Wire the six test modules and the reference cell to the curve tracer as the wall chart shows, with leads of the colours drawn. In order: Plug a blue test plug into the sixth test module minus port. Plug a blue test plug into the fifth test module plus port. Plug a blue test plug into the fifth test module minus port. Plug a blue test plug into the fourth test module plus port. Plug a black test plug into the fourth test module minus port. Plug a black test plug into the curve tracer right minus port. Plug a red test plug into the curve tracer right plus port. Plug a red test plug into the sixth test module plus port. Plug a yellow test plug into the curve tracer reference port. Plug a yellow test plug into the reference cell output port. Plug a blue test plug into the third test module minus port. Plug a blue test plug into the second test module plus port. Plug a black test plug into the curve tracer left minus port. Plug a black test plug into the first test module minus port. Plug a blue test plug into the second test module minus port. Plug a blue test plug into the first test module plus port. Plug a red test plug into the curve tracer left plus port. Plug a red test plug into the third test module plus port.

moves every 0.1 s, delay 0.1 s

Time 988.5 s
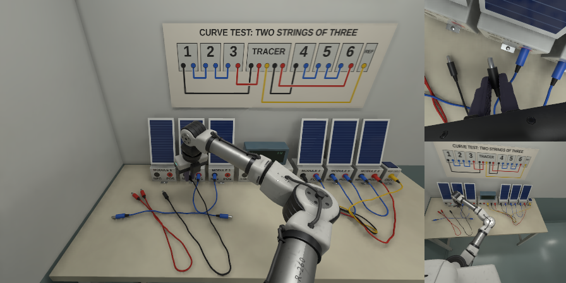C529 R488620397488597523589500546014e559577319 E500530

R568501503500520500500e529501473
R568499503500520500500
R568500503500519499500
R566502503500518499500e518501479
R555511505500515500500e514503483
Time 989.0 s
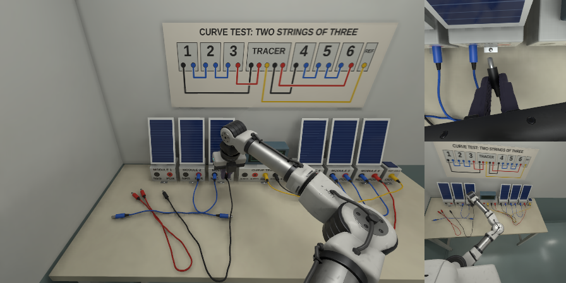C529 R523619398497597526599500512014e572577306 E500530

R542519506500512500500
R523523506
R509522505500502499500
R501512503
hold
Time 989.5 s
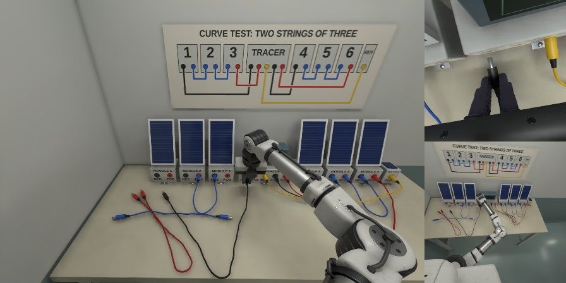C529 R538629400501597526600500498014e574583303 E500530

hold
hold
hold
R500501500
R500502501
R500502503
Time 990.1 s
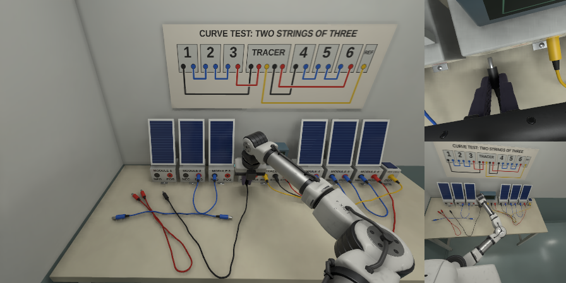C529 R539630400501597526600499498014e574583303 E500530

R500501504
R500500504
R499500505
R499500506
R500500506
